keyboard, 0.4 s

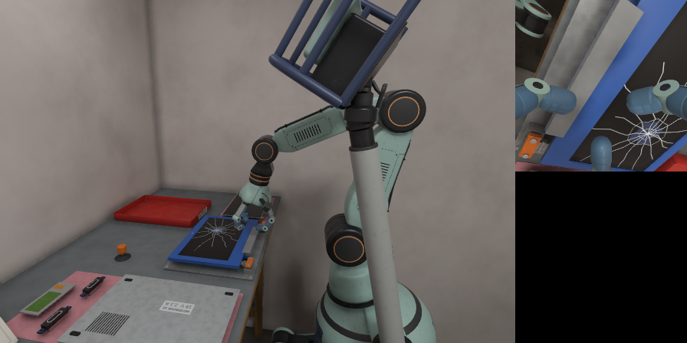R -22 385 780, -20 98 4, -97 -20 17, 44, tips 0 -30 133, 26 15 132, -26 15 132. Base. Camera 435, 0 26 97, 100 -2 0

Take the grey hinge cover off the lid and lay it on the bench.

> f2
